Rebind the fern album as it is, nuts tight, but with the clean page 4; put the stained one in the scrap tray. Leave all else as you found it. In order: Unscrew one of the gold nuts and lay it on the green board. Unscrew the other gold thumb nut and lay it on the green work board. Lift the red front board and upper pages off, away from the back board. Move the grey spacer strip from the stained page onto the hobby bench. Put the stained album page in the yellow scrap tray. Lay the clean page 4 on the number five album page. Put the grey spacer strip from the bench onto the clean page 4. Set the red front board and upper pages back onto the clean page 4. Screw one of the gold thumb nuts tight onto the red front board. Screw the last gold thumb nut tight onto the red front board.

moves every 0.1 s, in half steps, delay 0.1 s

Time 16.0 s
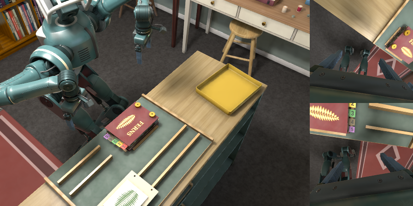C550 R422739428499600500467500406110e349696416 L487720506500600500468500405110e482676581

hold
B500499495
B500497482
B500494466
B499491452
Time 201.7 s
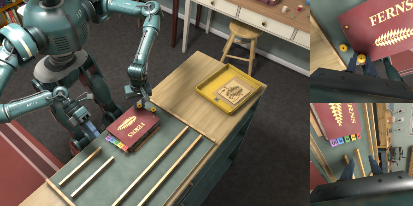C550 R441746409561562450547421461043e338712408 L482757459501600499401501486025e496680529

L499500501501610501500
L499502501501608501500e501508501
L499502501501610501500
L500502500501610501500
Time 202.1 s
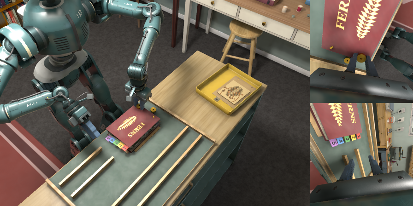C550 R441746409561562450547421461043e338712408 L482758459500600499430501572025e497683530

L500502500501610501500e500504500
L500502500501608501500
L500502500501608501500
L500502500501610501500e500506500
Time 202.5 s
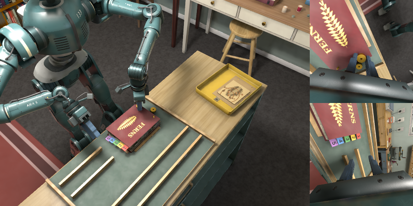C550 R441746409561562450547421461043e338712408 L482758459500600499505501600025e498685531

L499502501500610500500
L500502500500608500500
L500502500500608500500e500504500
L500502500500610500500
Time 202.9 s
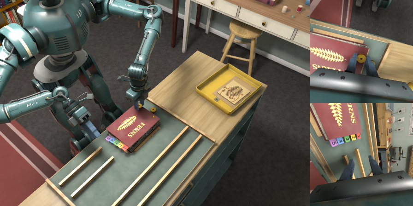C550 R441746409561562450547421461043e338712408 L482758459499600500578501563025e498686531

L500502500500610500500
L500502500500602500510
L500502500500562500508e498500496
L500502500500520500500
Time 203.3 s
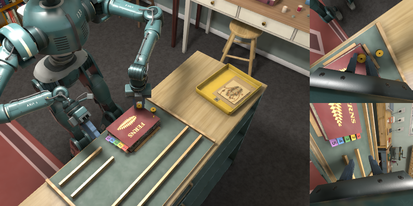C550 R441746409560562450547421461043e338712408 L482758459500600500600500502029e498688531

hold
L500498500500492500500
L500498500500454500500
L500500500500412500500
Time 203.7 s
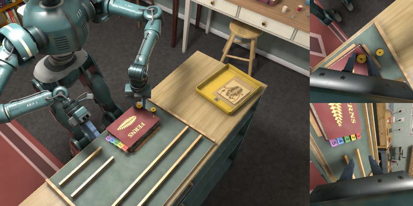C550 R441746409560562450547421461043e338712408 L482758459500600500600500505033e498687531

L500500500500394500500e498494496
L500500500500392500500
L499500499501392499500
L500500500501390499500e497492494
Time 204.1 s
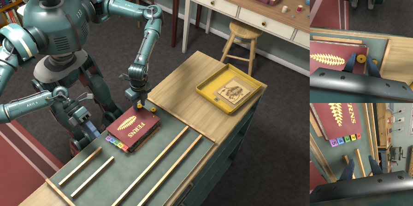C550 R441746409560562450547421461043e338712408 L481758459500600500558500581033e498686531

L500500500500390500500
L500500500500392500500
L500500500500392500500e499492499
L500500500500390500500
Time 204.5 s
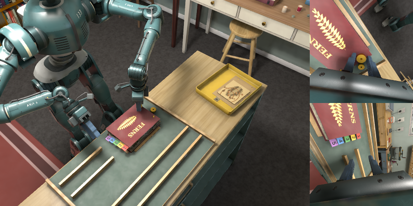C550 R441746409560562450548421461043e338712408 L482758459500600500479500598033e497685530

L500500500500390500500e499490499
L500500500500392500500
L500500500500392500500e497488497
L500500500501392501500
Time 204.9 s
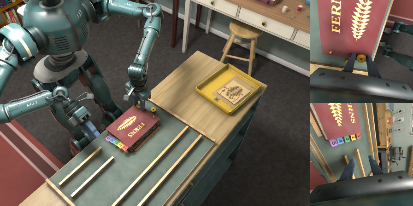C550 R441746409561562450547421461043e338712408 L481758459500600499419501559033e497683530

L500498500501390501500
L501500501501392499500e497490497
L501500501501390499500
L499500499500390500500e496488496
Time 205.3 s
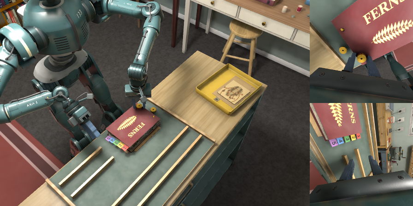C550 R441746409561562450547421461043e338712408 L482758459501600500405501470033e496681529

L499500499500390500500
L500500500500392500500
L501500501500392500500e497490497
L501500501500392500500
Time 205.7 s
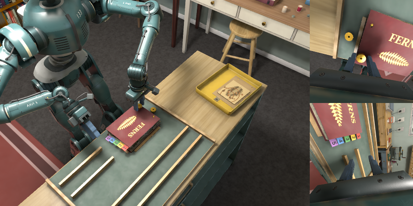C550 R441746409560562450547421461043e338712408 L481758459500600500449500414033e496679529

L500500500500390500500e494484495
L500500500500390500500
L500500500500390500500
L500500500500392500500e494486495
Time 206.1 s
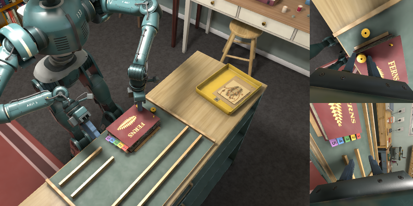C550 R441746409561562450547421461043e338712408 L482758459500600500529500404033e495676528

L500500500500392500500
L499500499500400500500
L500500500500436500500
hold
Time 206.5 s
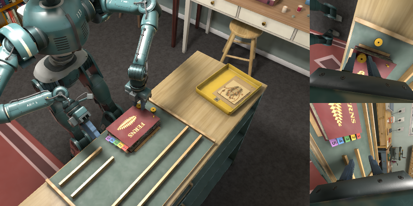C550 R441746409560562450547421461043e338712408 L481758459500600500587500451033e494674527

hold
L500500500500500500467
Le496494496
hold
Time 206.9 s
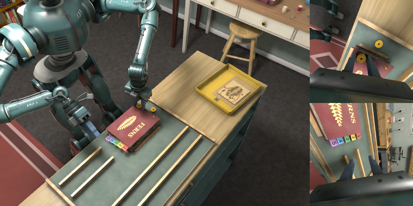C550 R441746409560562450548421461043e338712408 L482758459500600500589500455026e493673527

hold
hold
hold
L500500500500546500500
L500500500500592500500
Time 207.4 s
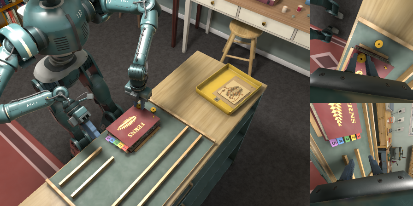C550 R441746409561562450547421461043e338712408 L482758459500600500589500455025e493673527

L500500500500608500500e504512501
L500500500500608500500
L500500500500610500500
L500500500500610500500e506514505
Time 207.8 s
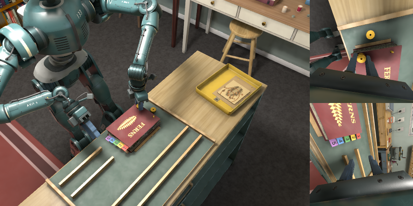C550 R441746409561562450547421461043e338712408 L482758459500600500523500403025e495677528

L500500500500608500500
L500500500500608500500e505508507
L500500500500610500500
L500500500499608501500e503506503
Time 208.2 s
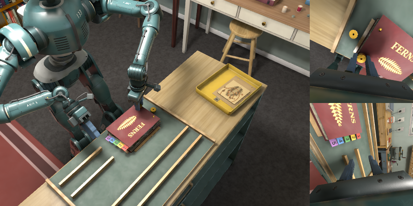C550 R441746409560562450547421461043e338712408 L482758459501600500452500412025e496679529

L500500500499608501500
L499500499499610501500
L499500499499610501500
L499500499499610501500e503508503
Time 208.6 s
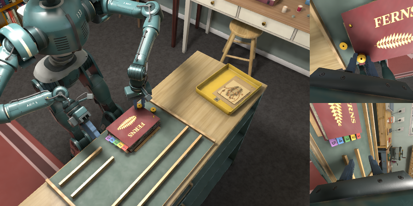C550 R441746409560562450547421461043e338712408 L482758459501600500403501476025e496681529

L500500500499608501500
L500500500500610503500
L500500500500610503500e501508501
L500502500499610501500
